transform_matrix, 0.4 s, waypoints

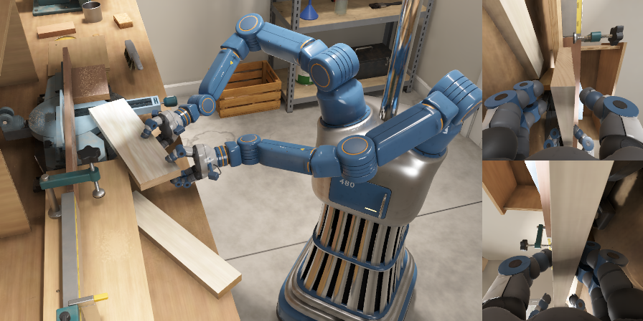R 413 -590 918, 97 -24 -6, -6 2 -100, 19, tips 0 -21 115, 15 21 117, -15 21 117. L 479 -449 915, 72 -69 -5, 4 -4 100, 45, tips 0 34 116, 15 -34 118, -15 -34 118. Camera 1312 221 1808, -67 -37 -64, -48 88 0
right matrix: -0.237 -0.061 0.970 0.413 -0.971 0.022 -0.236 -0.590 -0.007 -0.998 -0.064 0.918; gripper: 0.019; thumb: 0.000 -0.021 0.115; index: 0.015 0.021 0.117; middle: -0.015 0.021 0.117
left matrix: 0.694 0.040 0.719 0.479 0.720 -0.036 -0.693 -0.449 -0.001 0.999 -0.054 0.915; gripper: 0.045; thumb: 0.000 0.034 0.116; index: 0.015 -0.034 0.118; middle: -0.015 -0.034 0.118

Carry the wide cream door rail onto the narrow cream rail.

right matrix: -0.237 -0.058 0.970 0.413 -0.972 0.020 -0.236 -0.590 -0.006 -0.998 -0.061 0.920; gripper: 0.004; thumb: 0.000 -0.008 0.107; index: 0.016 0.009 0.111; middle: -0.016 0.009 0.111
left matrix: 0.694 0.039 0.719 0.483 0.720 -0.037 -0.693 -0.454 -0.001 0.999 -0.054 0.916; gripper: 0.029; thumb: 0.000 0.025 0.116; index: 0.015 -0.025 0.118; middle: -0.015 -0.025 0.118
